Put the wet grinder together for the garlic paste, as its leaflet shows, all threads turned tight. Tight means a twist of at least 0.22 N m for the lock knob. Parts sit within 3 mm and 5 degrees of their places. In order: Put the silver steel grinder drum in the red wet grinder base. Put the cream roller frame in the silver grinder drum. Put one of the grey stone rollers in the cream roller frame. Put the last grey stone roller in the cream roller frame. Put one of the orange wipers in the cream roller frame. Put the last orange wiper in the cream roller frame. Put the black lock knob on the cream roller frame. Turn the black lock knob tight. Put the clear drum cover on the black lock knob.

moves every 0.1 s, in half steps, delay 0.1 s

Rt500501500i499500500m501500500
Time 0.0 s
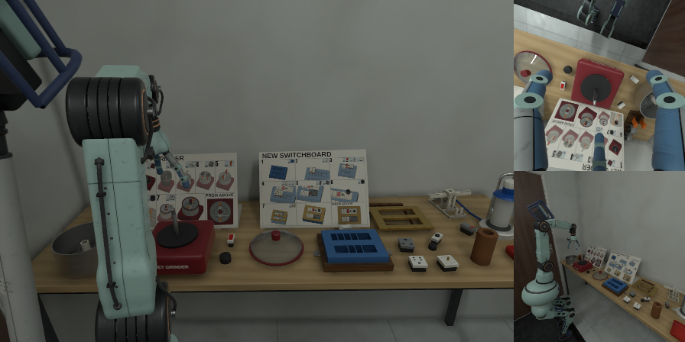C523 R428592455500600501404500527142t500418647i571541647m429541647e446524371

R498502500t500512500i490494500m510494500
R494504501500502500500
R483510506500508500500t500511499i491495499m509495499
R467520511500516500500t500507499i491495499m509495499
R446532518500524500500t500506500i490495500m510495500
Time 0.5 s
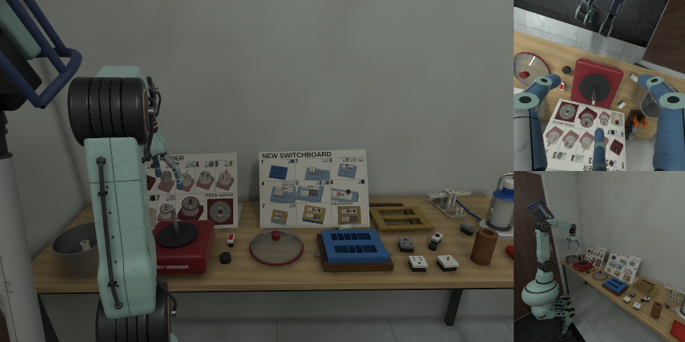C523 R425593456500600501405500531121t500431647i560534647m440534647e446524372

R427544524500534500500t500505500i490494500m510494500
R413554530500542500500t500506500i489494500m511494500
R403560531500546502500t500507500i490494500m510494500
R401560532500546502500t500508500i496497500m504497500
R398562534500546502500t500508500i497498500m504498500
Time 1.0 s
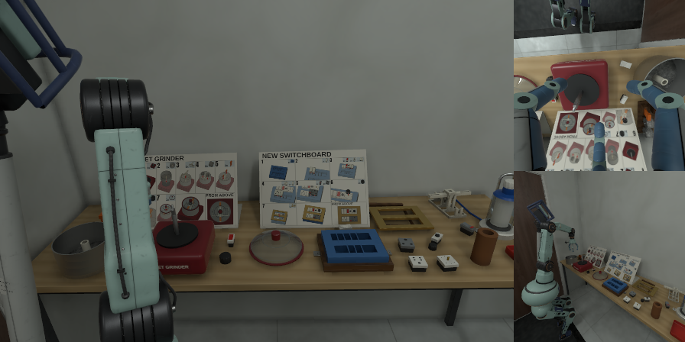C523 R402607464501600500423500564092t500441646i544526647m456526647e441527386

R400562534500546502500t500509500i498499500m502499500
R398564534502548502500t500500501i494496499m506496499
R400562534502548502500t500509499i482490497m518490497
R398562534500548502500t500504500i495497500m505497500
R398562534500548502500t500503500i505503501m495503501
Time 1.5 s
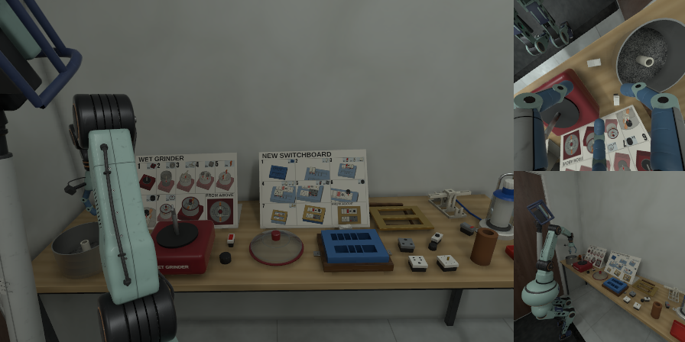C523 R375624473501600500458500591068t500451647i534519645m466519645e426535405

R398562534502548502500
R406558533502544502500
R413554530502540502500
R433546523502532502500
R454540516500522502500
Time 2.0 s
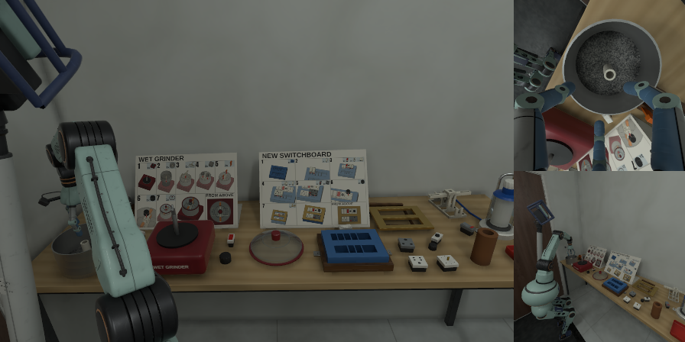C523 R349640481501600500499500600081t500452647i542524647m458524647e406552419

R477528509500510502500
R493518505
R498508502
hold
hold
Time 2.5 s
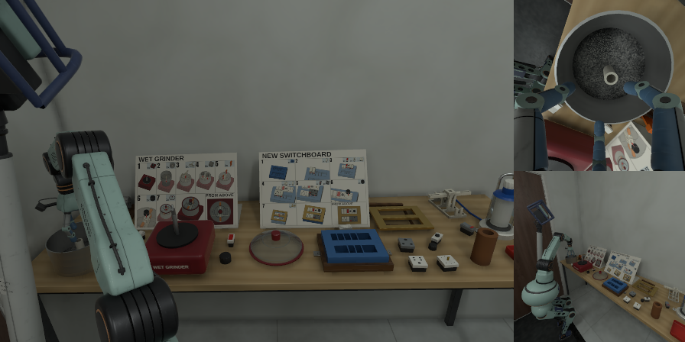C523 R344646483500600500506500600081t500452647i542524647m458524647e401558423

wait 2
R500498500
R498494500
R490486503
R479482509
R461488513
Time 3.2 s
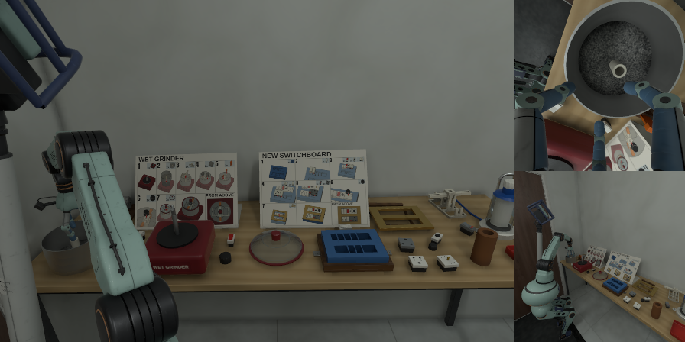C523 R343644483500600500506500600081t500452647i542524647m458524647e400558423

R450498519
R458508516
R471516510
R486514504
R496508503
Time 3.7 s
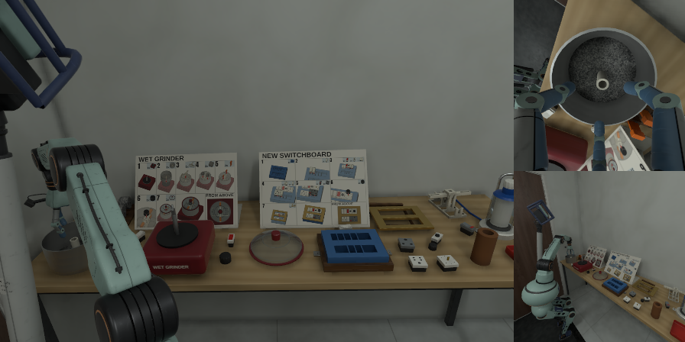C523 R333644487500600499506501600081t500452647i542524647m458524647e392568426

R500504502
hold
hold
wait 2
R500504500t500512500i490494500m510494500
R498512498
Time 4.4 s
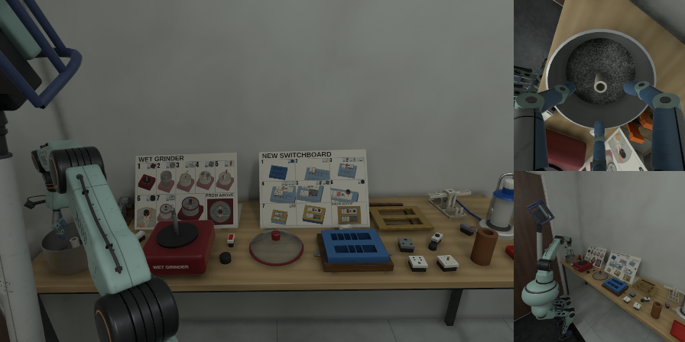C523 R332645487500600500506500600081t500452647i542524647m458524647e392569426

R496524499t500512500i490494500m510494500
R494536501t500513500i489494500m511494500
R496542503t500513500i489494500m511494500
R498546500t500513500i489494500m511494500
R498542500t500513500i489494500m511493500
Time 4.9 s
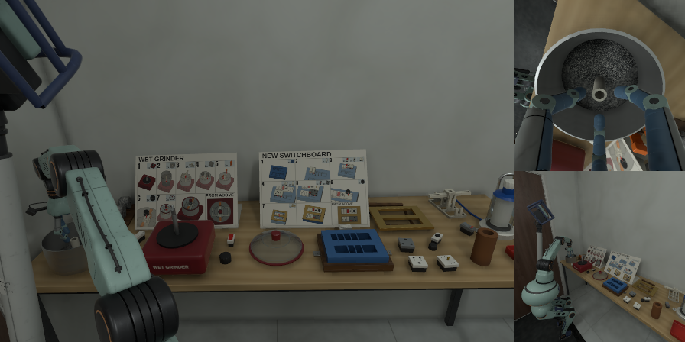C523 R331653487500600500506500600045t500471647i527516647m473516647e391572427

R500540500t500506500i489494500m511493500
R500530498t500507499i495497499m505497499
R500514500t500501499i495497499m506497499
R500506500t500507497i494496497m507496497
Rt500514494i485491492m516491492
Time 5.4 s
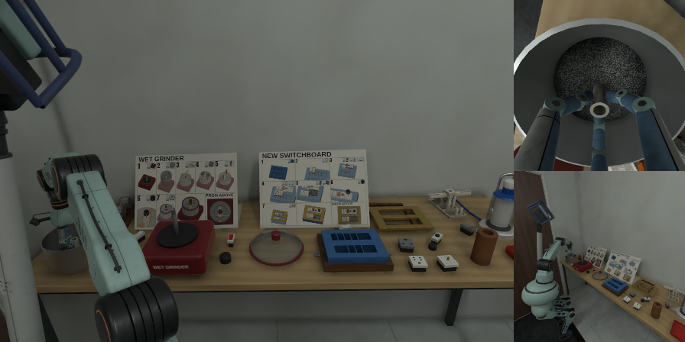C523 R331661487500600500506500600022t500481647i517510647m483510647e390574428

Rt500521490i477487486m523487485
Rt500521489i476486484m524486484
Ri477486485
Rt500519490m522486485
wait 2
R500496500
R498488500
R498470502
R500446502502502500500
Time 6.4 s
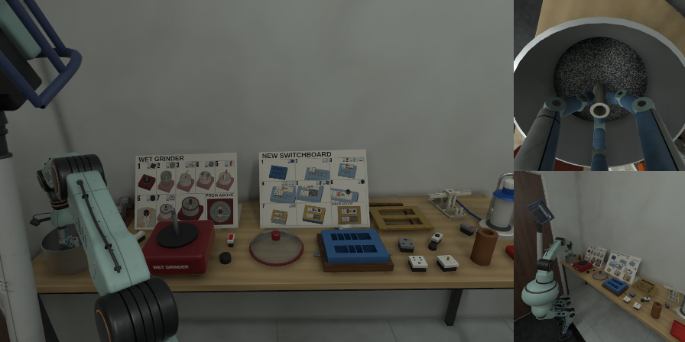C523 R331661487500600499506501600019t500483647i515510646m485509646e390574428

R502416500
R504394499i478483485m519488488
R514404498498502500500t500509495i488492492m510495494
R528410498498506498500t500508496i490494494m509496496
R550416497500510498500t500495502i504502503m495504504
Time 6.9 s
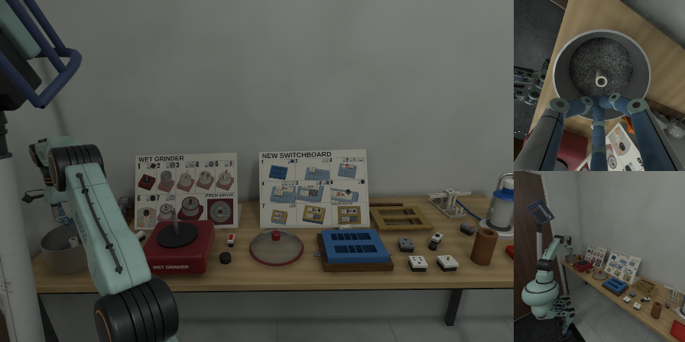C523 R333638487499600500508500600000t500492643i506504642m495502640e393567425

R570422496500512500500t500501500i498498499m501501501
R586440494498514500500t500494503i506503504m493505505
R592454493498516498500t500500501i499500500m499501501
R598460493500518498500t500496502i505503503m495503503
R596466493500518498500i503502502m497502502
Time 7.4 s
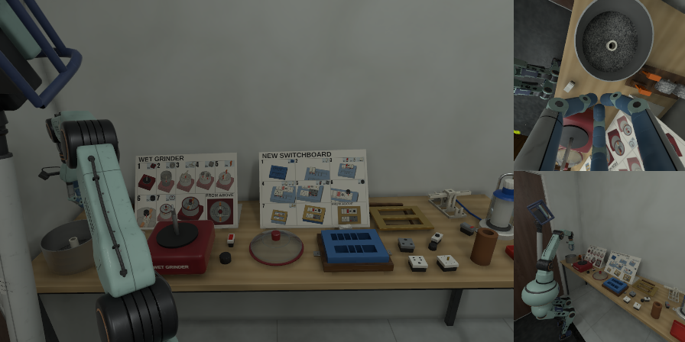C523 R355620486500600500521500598006t500488645i509505645m491505645e407551419

R556480494
Rt500499501
hold
R498500502500502500500
hold
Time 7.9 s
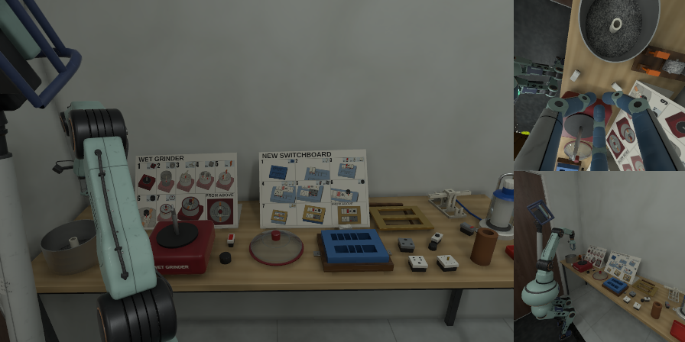C523 R365616485500600500527500596012t500486647i512507647m488507647e415545415

R500500500500500500500
hold
Rt500491500i508505500m492505500
R496502501t500479500i519511500m481511500
R488508502t500473500i528516500m472516500
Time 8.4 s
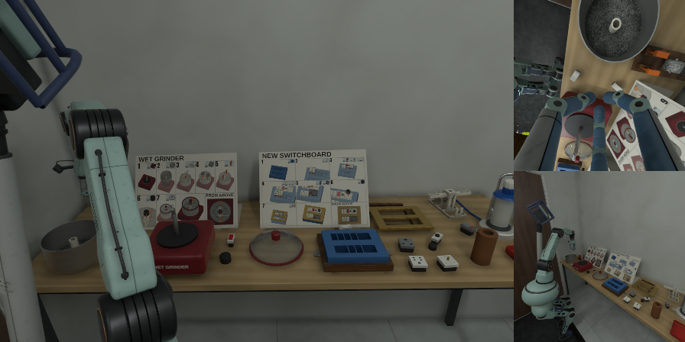C523 R365616485500600500528500596020t500482647i515509647m485509646e416545415

R476520503t500474500i524514500m476514500
R460532503
R440546504
R424558506
R414566508
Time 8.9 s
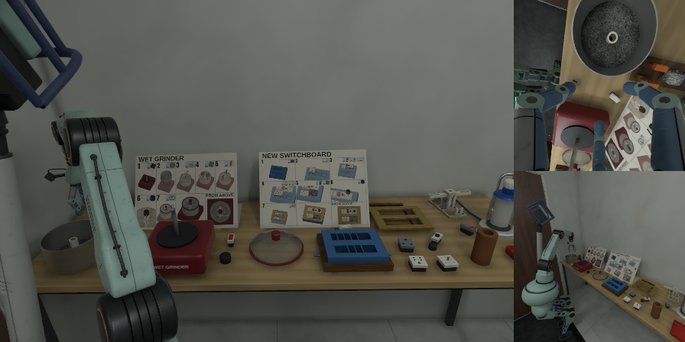C523 R354625486500600500527500596080t500452647i542524647m458524647e409550419

R414564508
R420560507
R432556505
R456546504
R476534501
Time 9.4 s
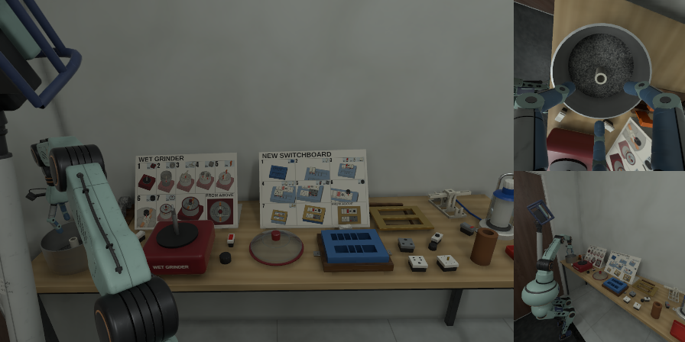C523 R333641488500600500528500596081t500452647i542524647m458524647e393567426

R492518501
R498510500
hold
hold
hold
hold
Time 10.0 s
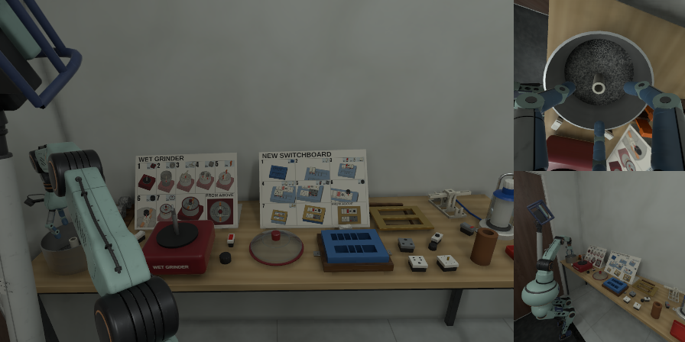C523 R331645488500600500527500596081t500452647i542524647m458524647e391571426

hold
R500504500t500505500i496497500m504497500
R500510500
R500520500t500505500i496497500m504497500
R498530498t500505500i495498500m504498500
R498538498t500505500i495498500m504498500
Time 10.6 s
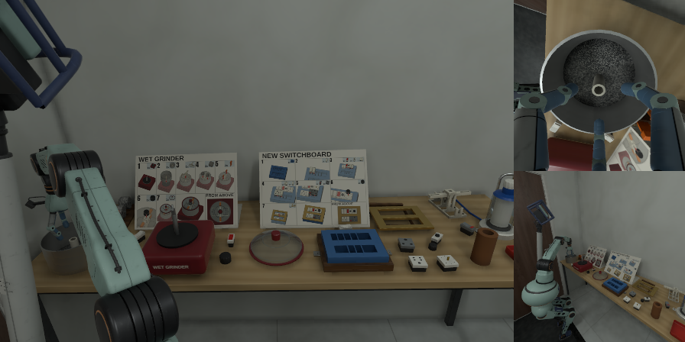C523 R331648488500600500527500596072t500457647i538522647m462522647e390571427

R500540498t500505500i495498500m504498500
R500542500t500506500i496497500m504498500
R500542500t500506500i496497500m504498500
R500540500t500506500i496497500m504498500
R500534500t500506500i495497500m504497500
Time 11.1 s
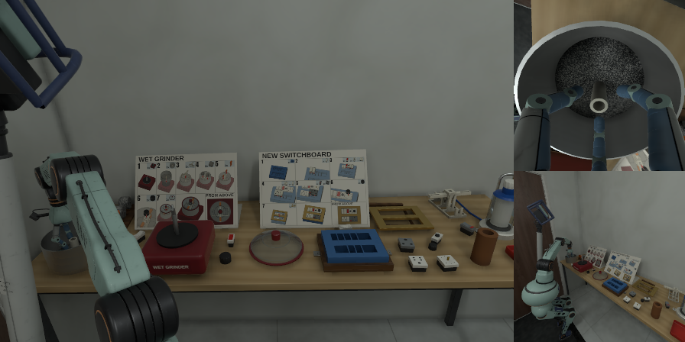C523 R330660488500600500528500596057t500465647i532518647m467519647e389575428

R500524498t500506500i495498500m504497500
R500512498t500506500i495498500m504497500
R500504500t500506500i495497500m505498500
Rt500506500i496497500m505498500
Rt500506500i496497500m505498500
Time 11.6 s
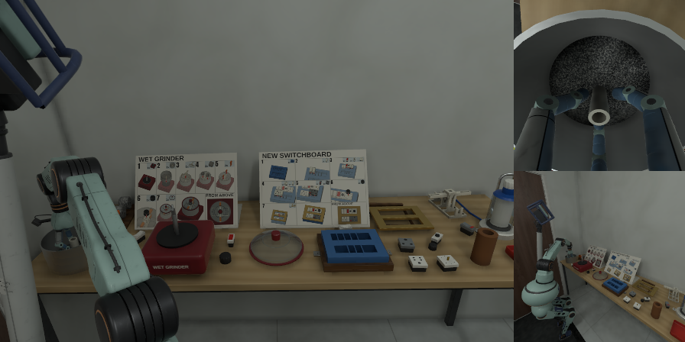C523 R330664488500600500527500596041t500475647i525515647m473515647e389576429

Rt500506500i495497500m504497500
Rt500506500i495497500m504497500
Rt500506500i495497500m504497500
Rt500500499i495497500m505498500
Ri495497500m505498500
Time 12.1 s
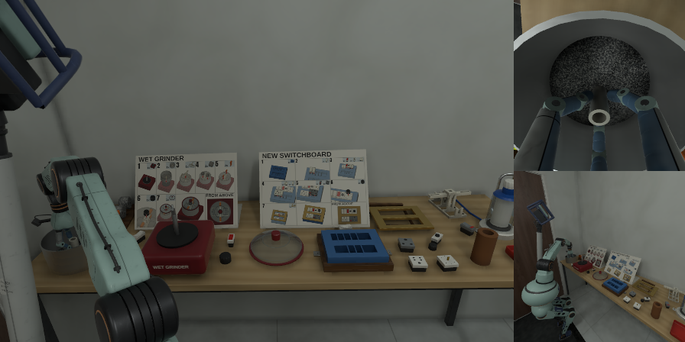C523 R330664487500600500527500596026t500481648i519511647m479512647e389576429

Ri495497500m505498500
Ri499500500m504497500
Rm505497500
Rt500509496i487493493m511493494
Rt500517492i477487486m520489487
Rt500519491i475486484m521487485
Ri477487485
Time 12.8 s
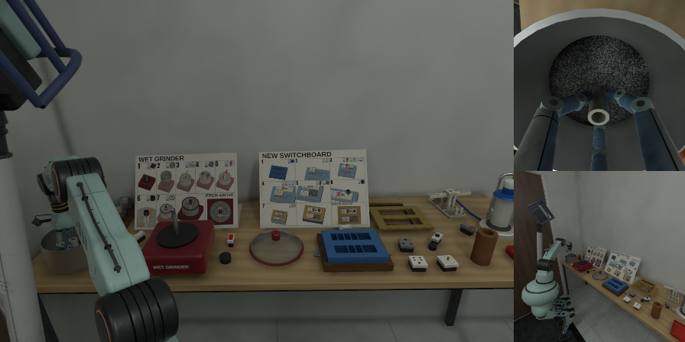C523 R330665488500600500527500596019t500481646i515508646m485509646e389577429

Rt500517492
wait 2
R500494500
R500490500
R500482498t500518491i476486484m522487485
R500470498t500520489i474484481m525485482
R500464500t500523487i472483479m527483480
R502466500t500525486i473484479m528481478
R502464500i474486480m527479477
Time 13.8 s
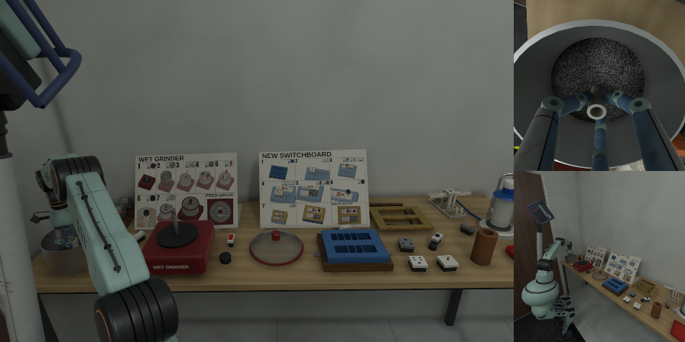C523 R330661488500600500528500596017t500481646i512506645m486512646e389575428

R500468500m526477478
hold
Ri474487481m525476478
hold
Rt500525485m525475477
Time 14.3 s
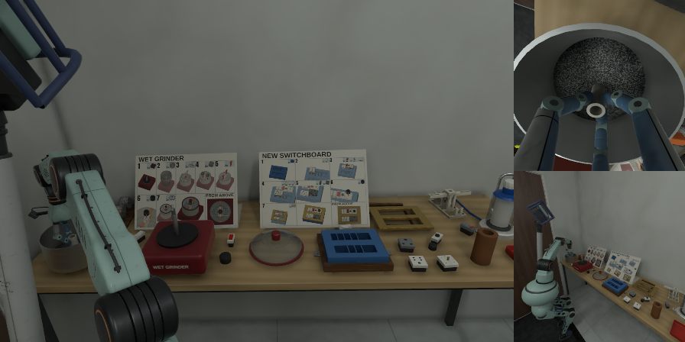C523 R330657488500600500527500596017t500481646i512505645m487512646e390574428

hold
hold
Ri475488482m525474477
hold
R502488498
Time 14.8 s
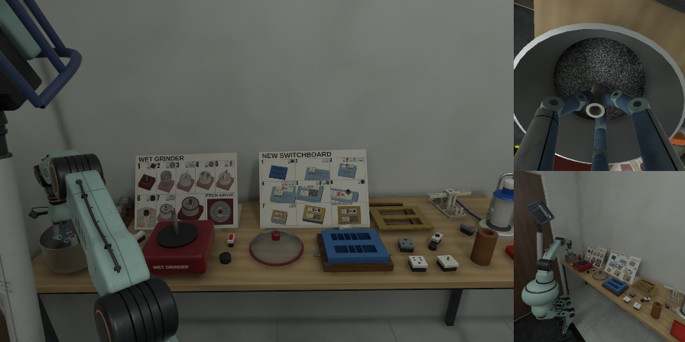C523 R330657488500600500527500596017t500480646i511505645m486511646e390574428

hold
Ri476489483m525474476
hold
R502492500
Ri478489484
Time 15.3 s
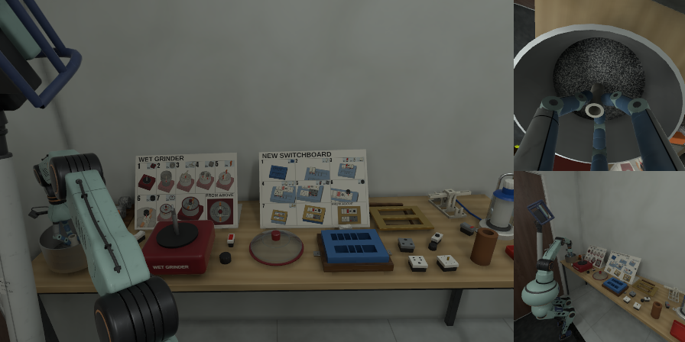C523 R330657488500600500527500596017t500480646i510505645m484510647e390573428

R502496498i480488485
R502500498
R502506500
R502510500i482488486
R502512498
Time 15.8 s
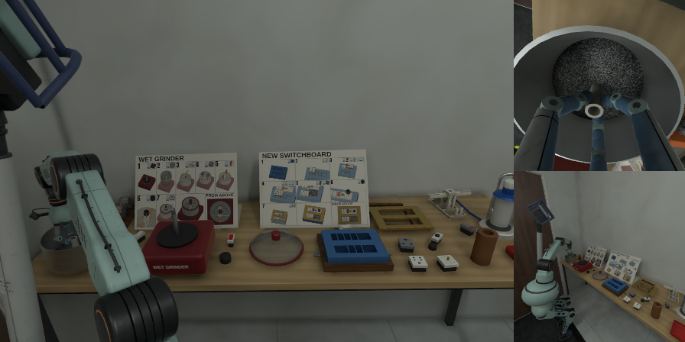C523 R330659488500600500527500596017t500480646i508506645m482508647e390574428

R502514498t499526485i483488487m529477475
R502518498
R500526498
R500530498t499526485i484488488
R502532498
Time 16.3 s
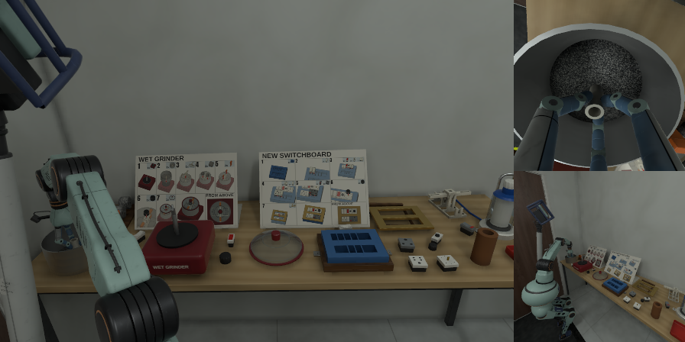C523 R330661488499600501528500596017t500480646i508506644m482508646e389575428

R502528498t499526485i486488490
hold
Rt500525486i477485480m533485478
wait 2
R502522498t500513494i488492492m518491491
R502514498t500499500i500500501m500499500
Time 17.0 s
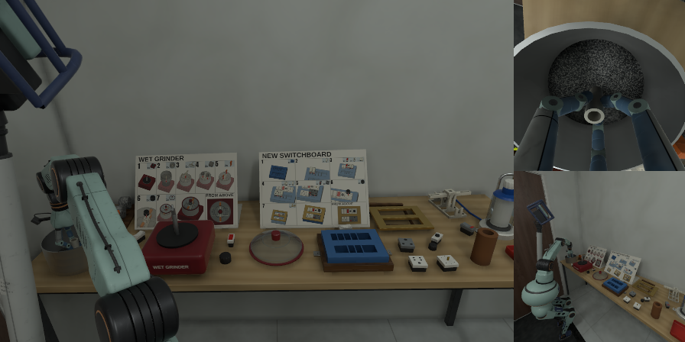C523 R330663488499600500528500596017t500481646i507506643m481508646e389576429

R502508498t500498500i502501501m498500500
R502502498t500496500i504502501m497500500
R502498498t500490500i514507501m492504500
R502496498t500476500i529515501m480513499
R500494500t500468500i535519501m474518500
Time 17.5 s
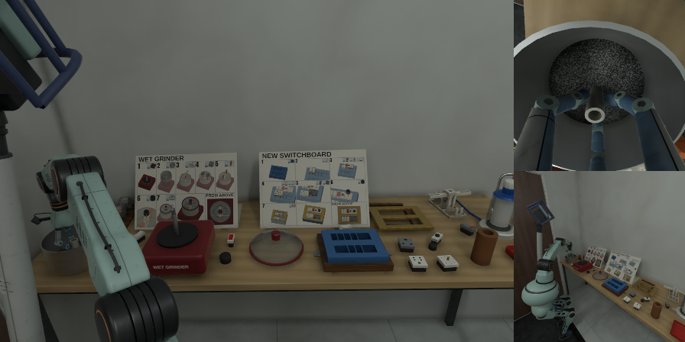C523 R331663488500600500528500596033t500472646i516511645m475511647e389576429

R500490500t500472500i531517501m476517500
R502478498
R504464497
R504454497
R502452498
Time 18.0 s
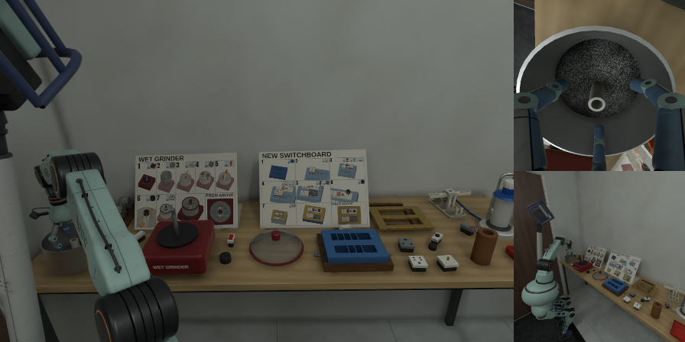C523 R331656487500600500527500596102t500440646i551530646m449529647e390573428

R502452498
R504458497
R504472497
R502484500
R500494500
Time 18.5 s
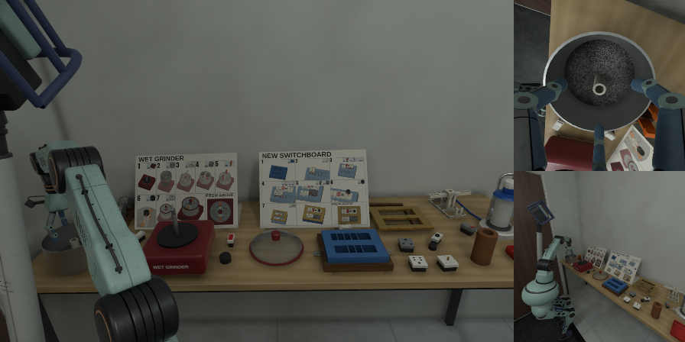C523 R332646486500600500527500596103t500440646i551530646m448529647e392568426

hold
hold
R500500500
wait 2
R498502502
hold
R500500500
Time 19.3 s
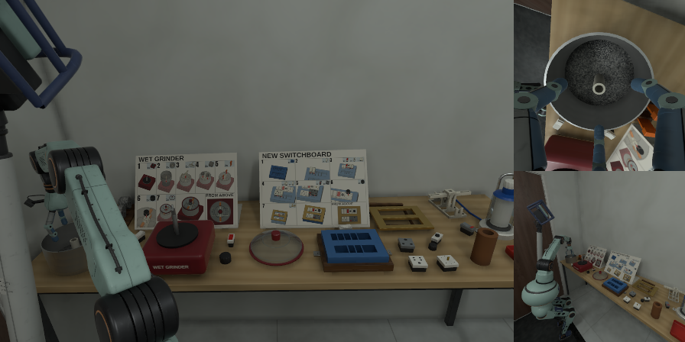C523 R332645487500600500527500596103t500440646i551530646m448529647e392569426

hold
Ri501500500
Rt500492500i507504500m493504500
Rt500475496i522513496m478513496
Rt500462488i533519489m466520489
Rt500461482i536521483m466520484
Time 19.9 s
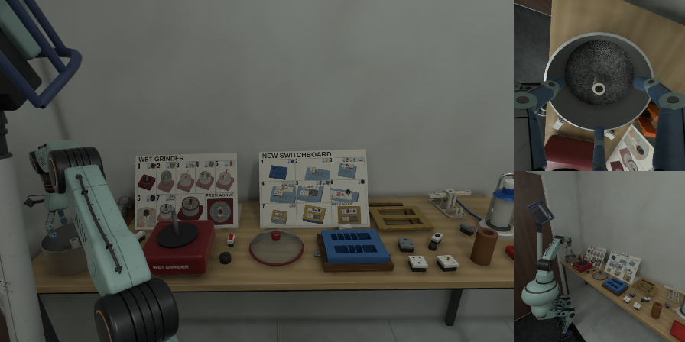C523 R332645487500600500527500596120t500431646i559534646m441534647e392569426

Ri525514485m475515485
Rt500487491m487508490
hold
Ri502501498
hold
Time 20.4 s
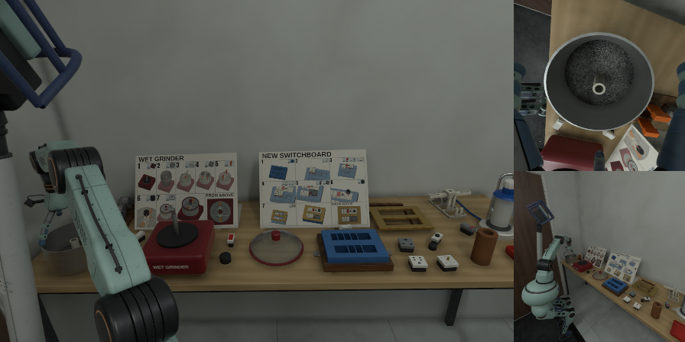C523 R332645487500600500527500596142t500392629i595554630m405555629e392569426

Rt500512509i491495506m509495506
Ri488493508m511493508
R500500500500502500500t500511509i489494509m510494508
Rt500513509i490494508m509494507
Rt500512508i490494508m512493509
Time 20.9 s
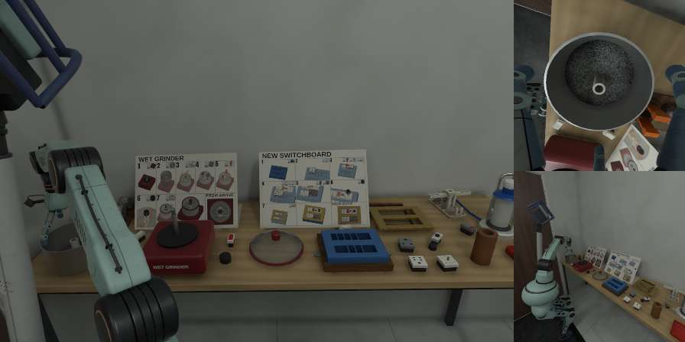C523 R332645487500600500528500596142t500402636i585549636m414550636e392569426

Rt500512507i488493508m512493508
Rt500509505i489494506m511494507
Rt500508503i489494504m510494504
Rt500506501m508496501
Rt500505500m505497500
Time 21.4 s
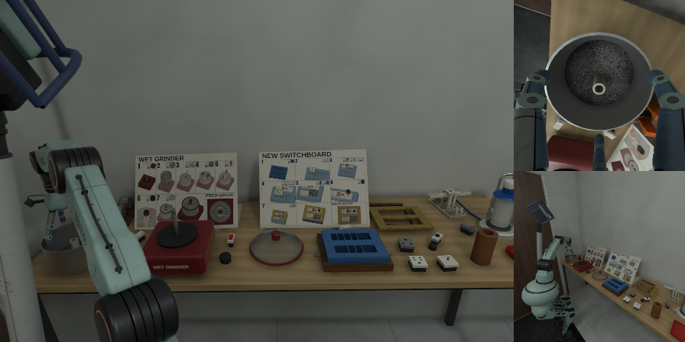C523 R332645487500600500528500596142t500419647i570540646m429541646e392569426

Rt500498499i494496502m506497502
Rt500496499i499500500m500499500
Rt500502501i497498501m504497501
Rt500513503i487492502m514492502
Rt500504501i499500500m501500500
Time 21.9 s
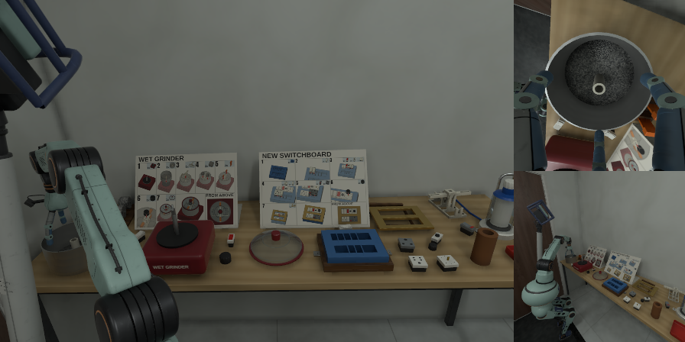C523 R332645487500600500528500596135t500420646i564537648m436536647e392569426

R500502500t500500499i504503498m495503499
R500504500
R500512502
R500524502
R500532502
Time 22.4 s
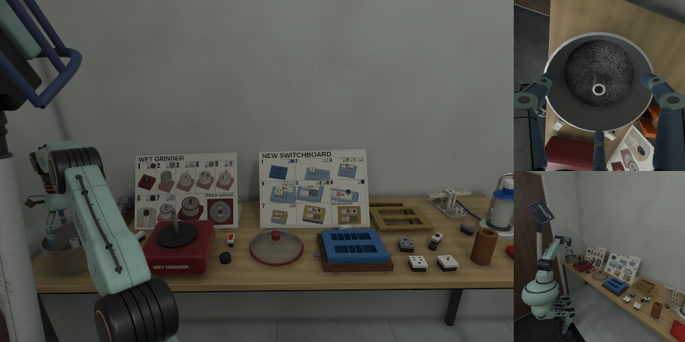C523 R332647487500600500528500596133t500425647i564538647m436537647e391569426

R500536500i501500500
R500536500
R500536500
R500532500
R500520500
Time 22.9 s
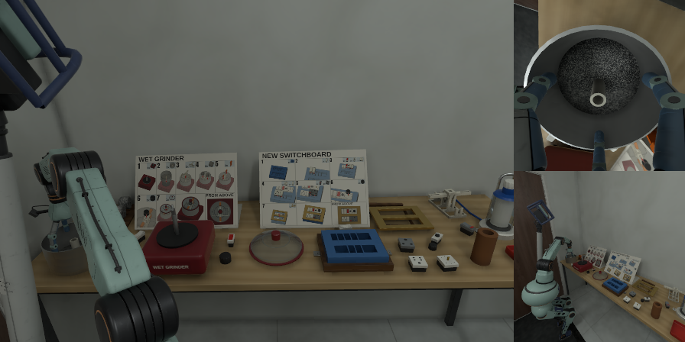C523 R332656487500600500528500596135t500424646i566538646m435537647e391572427

R500510500
hold
hold
hold
Rt500491499i508504499m491505498
Rt500486495i514508494m485509493
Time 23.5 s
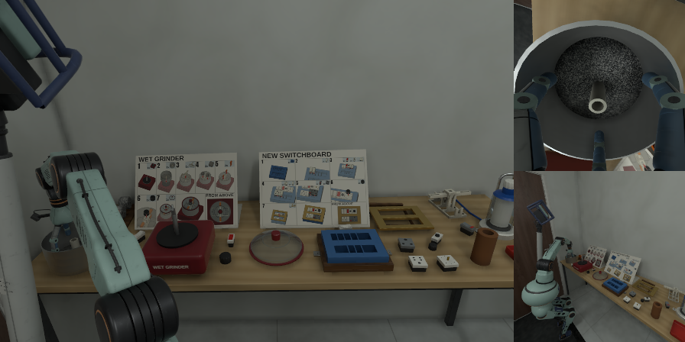C523 R332659487500600500528500596135t500424646i566538646m435537647e390573428

Rm487508494
Rt500492495
R500500500t500496498i509505495m492504496
Rt500495498i511506494m491505495
Rt500493497i512507493m490506494
Rt500491495i514508492m489506493
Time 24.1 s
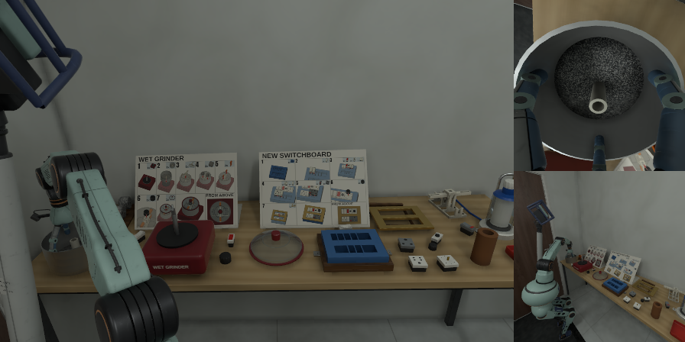C523 R332659487500600500528500596142t500414643i572542645m427542644e390573428

Rt500490495i515508491m487507492
Rt500490494i516509490m486508491
Rt500490495i517510489m485508491
Rt500491496i519511488m484509490
R500500500500498500500t500492497i520512487m482509489
Rt500493497i521512486m481510488
Rt500493497i523512485m480510487
Rt500493497i524512483m479511486
Rt500494497i525513482m478511485
Ri526513481m477511484
Rt500498500i524511483m479510486
Rt500488492i534516470m469515474
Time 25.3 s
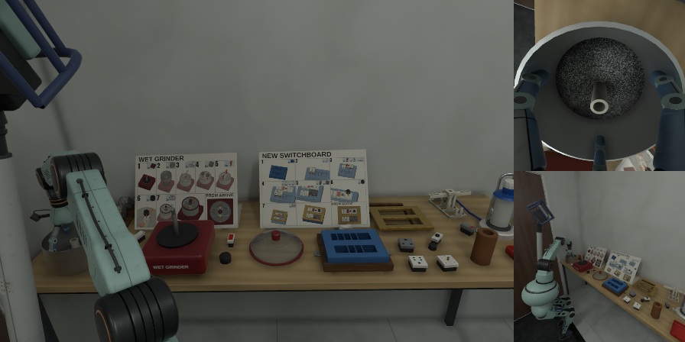C523 R332659486500600499528501596142t500416643i572544645m427544644e390573428

R501500504502500500500t500485490i538518465m465517469
Rt500481488i538519462m464517465
R500500502t500479487i539519458m462518460
Rt500477486i538519459m462519459
Rt500475485i538519460m463519461
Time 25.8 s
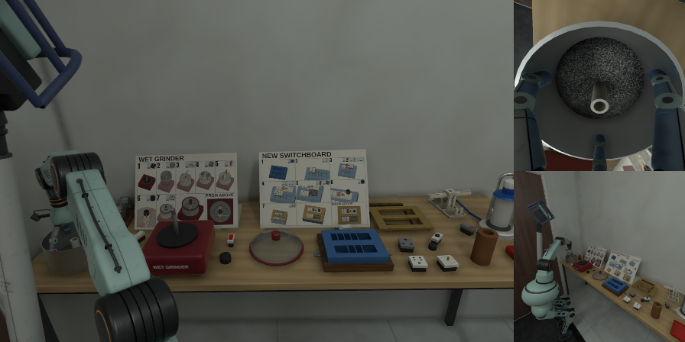C523 R332659487500600500528500596142t500420643i573543646m427543646e390573428

Rt500471483i537519462m464518463
Rt500468481i536519463m465518464
Rt500467479i534518464m466517465
Rt500466477i533518465m468517466
Rt500465475i532518466m469517467
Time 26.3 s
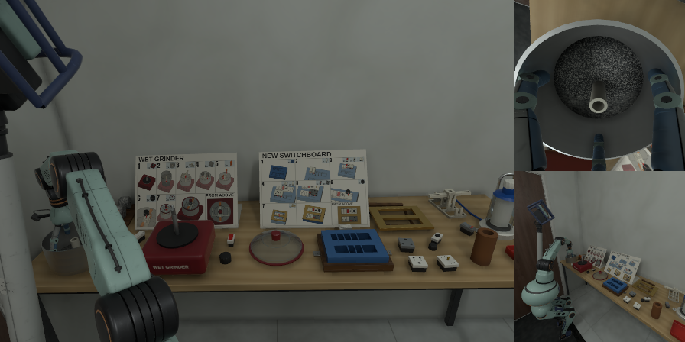C523 R332659487501600501528498596142t500417642i573541647m427541647e390573428

Rt500465474i531518467m471517468
Rt500465473i529519468m472517469
Rt500466472i528519469m474518470
Rt500467472i526519470m474519470
Rt500467471i525519469m474519469
Ri525520470m474520470
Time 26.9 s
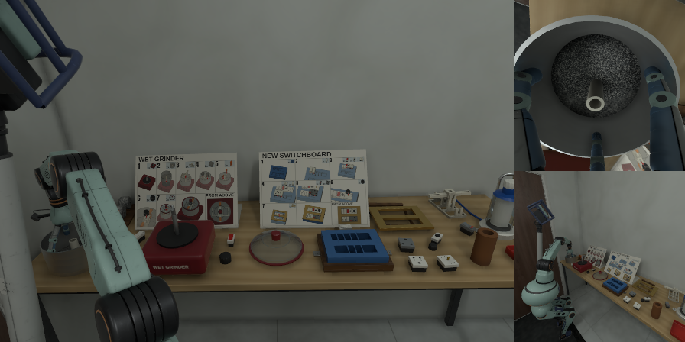C523 R332659487501600502528498596142t500409639i573536648m427536648e390572427

Rt500467470i525520469m475520469
Ri525521469m476523469
Rt500468471i525522470m476524470
Ri525522470m477524470
Ri524523470m477525470
Ri524523470m477525470
Rt500467471i523524470m478526470
Ri523524470m477524470
Ri523525470m477525470
Rt500467470i522525470m477525470
Ri522526470m478525470
Ri522526470m478526470
Ri522527469m478526469
Ri521527469m478527469
